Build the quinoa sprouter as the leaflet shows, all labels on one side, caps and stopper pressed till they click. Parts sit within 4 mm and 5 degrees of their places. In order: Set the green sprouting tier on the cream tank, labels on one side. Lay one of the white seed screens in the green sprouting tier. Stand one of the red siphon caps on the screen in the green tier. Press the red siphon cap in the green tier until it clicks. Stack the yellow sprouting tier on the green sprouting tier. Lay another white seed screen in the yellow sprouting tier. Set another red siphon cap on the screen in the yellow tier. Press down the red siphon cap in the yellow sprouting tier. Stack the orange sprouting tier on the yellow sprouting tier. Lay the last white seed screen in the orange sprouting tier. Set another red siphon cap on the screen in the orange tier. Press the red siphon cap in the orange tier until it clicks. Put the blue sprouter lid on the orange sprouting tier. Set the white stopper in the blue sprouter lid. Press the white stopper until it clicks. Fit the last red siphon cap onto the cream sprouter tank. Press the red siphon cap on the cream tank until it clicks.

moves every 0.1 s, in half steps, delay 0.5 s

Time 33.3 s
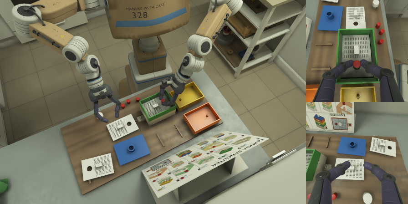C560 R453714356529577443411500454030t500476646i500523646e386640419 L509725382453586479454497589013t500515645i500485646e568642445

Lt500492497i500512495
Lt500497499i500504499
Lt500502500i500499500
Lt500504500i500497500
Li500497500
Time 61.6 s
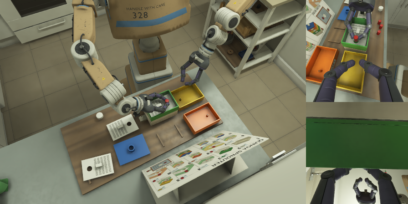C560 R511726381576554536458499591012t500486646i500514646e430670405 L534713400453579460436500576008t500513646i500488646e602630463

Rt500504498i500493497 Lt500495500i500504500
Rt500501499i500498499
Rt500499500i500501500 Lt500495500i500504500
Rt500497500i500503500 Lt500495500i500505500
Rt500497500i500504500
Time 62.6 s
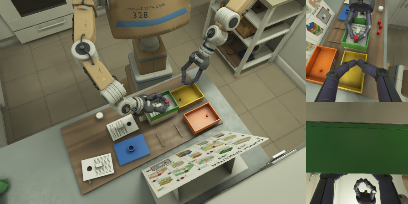C560 R511727381576554536458499591016t500483646i500517646e430671405 L534713400453579460436500576000t500507646i500492647e602630463

R497492506i500501501
R493470503 Li500505498
R486450500496498501500
R472452496485490504500
R459466492476484508500
R457478491472480510500 Lt500497499
R460484494472480510500 L500498502
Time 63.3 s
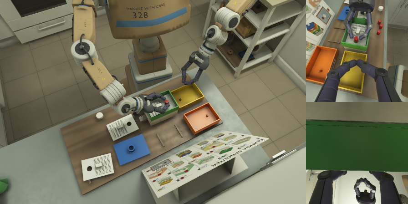C560 R510726381576554536458499591022t500480646i500519646e430670405 L534713400453579460436500576000t500506646i500493647e602630463

R463488492470478510500 Lt500497498
R464490494470478511500 Lt500497498
R466492495470480511500 Li500504498
R468492495470480511500
R470492495470480511500 Lt500497499
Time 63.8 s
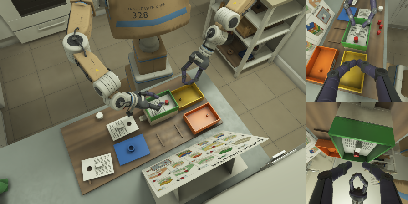C560 R502718378569564534447512584022t500480646i500519647e426661404 L534713400453579460436500576000t500506646i500493647e602630463

R472492496470480510500
R472492496470480510500 Lt500498499
R472492496470480511500
R472494498470480511500
R472494496470478511500
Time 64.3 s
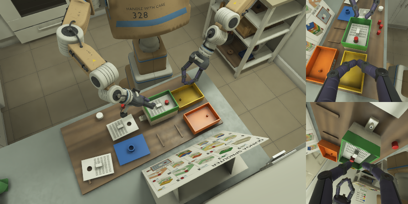C560 R493716375556578526431527567022t500480646i500519647e423651405 L534713400453579460436500576000t500506646i500493647e602630463

R472494496470480511500
R474494496470480510500
R474492496470480510500
R474492496470480511500 L500496500
R472494496470480511500 L499494484496504497500e483496489
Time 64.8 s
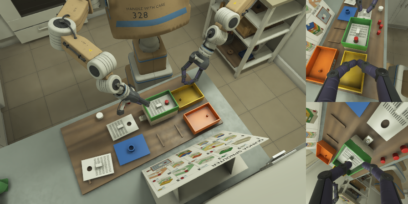C560 R485715372545588512418536545022t500480646i500519647e418644406 L534713400453579460436500576000t500507646i500493647e602630463

R472494496470480510500 L495492465493508495500
R470494495470480510500 L488490449491516495500
R470494495470480510500 L482490445490522496500
R472494496470480511500 L476490446490526496500
R472494496470480511500 L468492446492528497500
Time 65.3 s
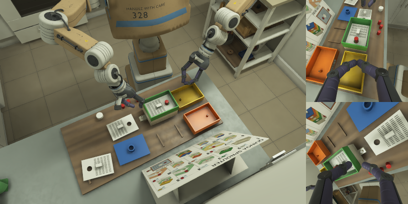C560 R478714370536593495409536519022t500480646i500519647e411639408 L534713400453579460436500577000t500507646i500493646e602630463

R470494495470480510500 L458498455498524498500
R469494493470480510500 L453504466503518496500i500503498
R467494493470480511500 L448512484509510493500e426512468
R466496495470480511500 L449520500513502492500e429510475
R465494492470480510500 L459526514513496492500
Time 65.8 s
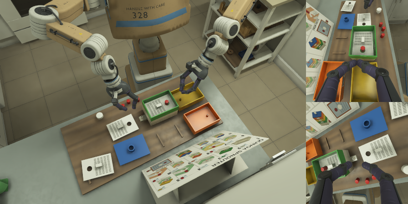C560 R471713367530592475405529492022t500480646i500519647e404636411 L529711386449578463451508587000t500507646i500493646e594632457

R461494492470480510500 L471530520513492494500
R457492489470480510500 L483528516507492497500
R455494489472482510500 L493528509502496498500
R471494493483490507500 L499518504
R490496500493496503500
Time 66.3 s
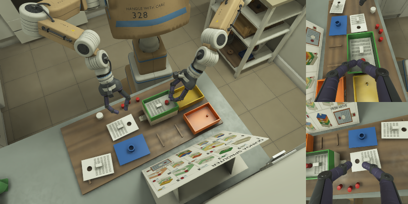C560 R462713364528585456406515469022t500480646i500519647e395636415 L517715380449583475461504592000t500506646i500493646e578635448

hold
hold
L501496504
hold
R502496500
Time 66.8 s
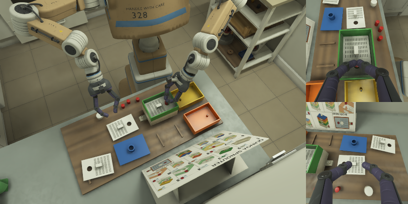C560 R452712361529577443411500454022t500480646i500519647e383640420 L513722382452585478458500591000t500506646i500493646e572638446

R504496499
hold
hold
hold
hold
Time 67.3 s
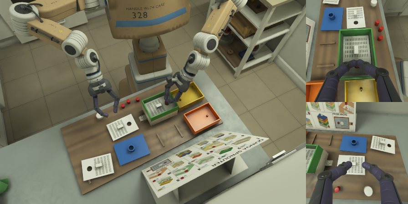C560 R452712361529577443411500454022t500480646i500519647e383640421 L513722382452585478458500591000t500506646i500493646e572638446

L502500502
L502512502
L502524502
L500522502
L501522504t500494497i500510496
L500522502t500485492i500523488
Lt500476486i500534478
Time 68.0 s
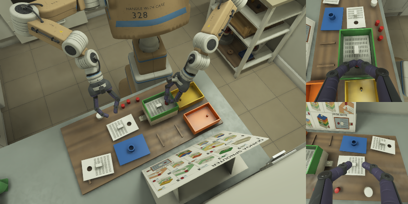C560 R452712360529577443411500454022t500480646i500519647e384640420 L513722382452585478458500591000t500506646i500493646e572639446

L502522502
Li500533478
hold
hold
L504504503t500479489i500530482
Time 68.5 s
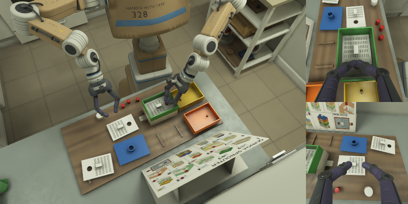C560 R452711361529577443411500454022t500480646i500519647e384640420 L513724382452584477458500591000t500505644i500494645e572641445

L506488503t500493496i500513493
L504488503500500500500t500510501i500493500
L501494506t500516501i500485501
L501512508i500485502
L501522506t500508501
L499522504
L500514502500498498500
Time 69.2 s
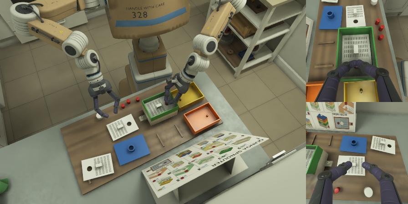C560 R452712360529577443411500454022t500480646i500519647e384640420 L513724382452585478458500591000t500505645i500495645e572640446

hold
hold
hold
hold
L504498503
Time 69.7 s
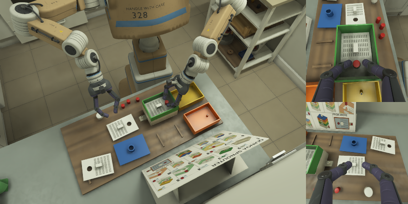C560 R452712360529577443411500454022t500480646i500519647e384640420 L513727382452585478458500591024t500521646i500480647e572642445

L503498505
L503498505
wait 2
Lt500495500i500505500
hold
Lt500495500i500505500
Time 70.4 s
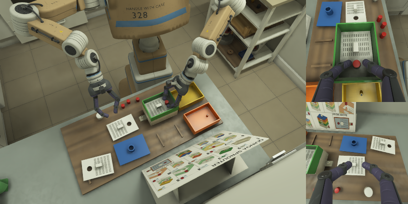C560 R452712360529577443411500454022t500480646i500519647e384640420 L513728382453585478457500590024t500521646i500480647e572643445

Lt500495500i500505500
Lt500497499i500506498
Lt500494497i500512495
Lt500492496i500514494
Lt500495498i500509496
L503496505
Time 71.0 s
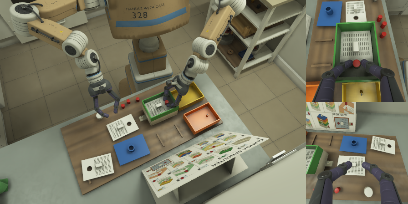C560 R452712360529577443411500454022t500480646i500519647e384640420 L513728382453585478457500590016t500516646i500483647e572642445

L503492505
hold
L502492502t500493497i500511496
Lt500495498i500509497
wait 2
L500498502
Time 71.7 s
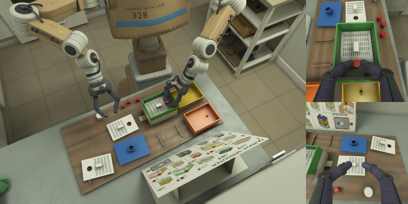C560 R452712360529577443411500454022t500480646i500519647e384640420 L513728383453585478457500590013t500515646i500485646e572642445

hold
L499500504
L499502504
hold
L502498502
hold
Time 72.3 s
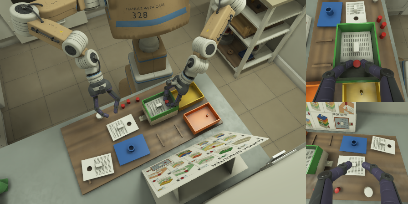C560 R452712360529577443411500454022t500480646i500519647e384640420 L513728382453585478457500590013t500515645i500485646e572642445

hold
Lt500497499i500504499
Lt500499500i500500501
Lt500502500i500498500
Lt500504500i500496500
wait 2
Lt500502500i500498500
Li500498500
L502482502i500498500
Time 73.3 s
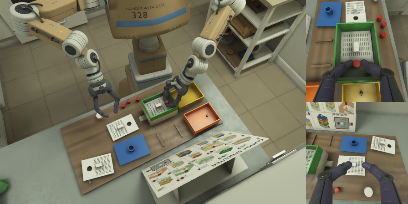C560 R452712360529577443411500454022t500480646i500519647e384640420 L513728382453585478457500590016t500517646i500484647e572643445

L502454502i500497500
L501448504i500499500
L501468506
L501490504
hold
hold
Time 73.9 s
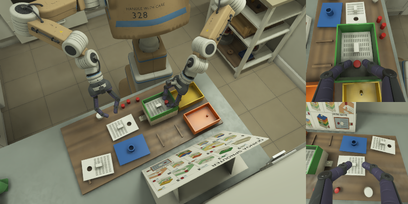C560 R452712360529577443411500454022t500480646i500519647e384640420 L513726382453585478457500590023t500520646i500481646e572642445

L524490516t500513500i500487500
L548484532t500525500i500475500
L572492544500498502500t500534500i500465500
L581510549t500532500i500466500
L583524549500498500500
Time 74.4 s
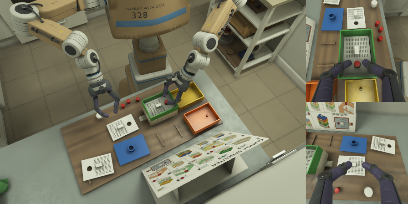C560 R452712360529577443411500454022t500480646i500519647e384640420 L513721382453585478457500590024t500520646i500480646e572638446

R500498502 L578534547t500511500
L557542535500498500500
L538550526e514518500
L518534515i500499500e497512493
L505510505
